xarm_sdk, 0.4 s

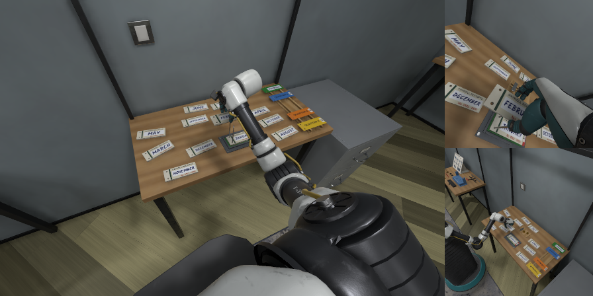R 544 -406 173, 0 0 -100, 98 -20 0, 52, tips 14 12 125, 24 79 126, 7 79 125, -10 43 57, -22 41 52. Base. Head -34 49. Camera 69 -48 662, 52 -37 -77, -56 -83 1
arm.set_servo_cartesian([543.5, -405.6, 173.2, 179.9, 0.2, 78.4])
arm.set_gripper_position(460)
arm.move_thumb(14.5, 11.9, 124.6)
arm.move_index(23.9, 78.8, 125.6)
arm.move_middle(6.7, 79.0, 125.0)
arm.move_ring(-10.0, 42.9, 56.5)
arm.move_little(-21.6, 41.3, 51.7)
base.move(0.0, 0.0, 0.0)
head.move(-34.3, 48.6)

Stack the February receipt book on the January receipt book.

arm.set_servo_cartesian([539.3, -410.4, 169.3, 180.1, 0.1, 78.9])
arm.set_gripper_position(330)
arm.move_thumb(15.6, 20.3, 123.4)
arm.move_index(23.5, 74.5, 125.3)
arm.move_middle(6.6, 75.3, 124.3)
arm.move_ring(-10.1, 43.2, 56.3)
arm.move_little(-21.0, 40.5, 52.4)
head.move(-34.2, 48.6)
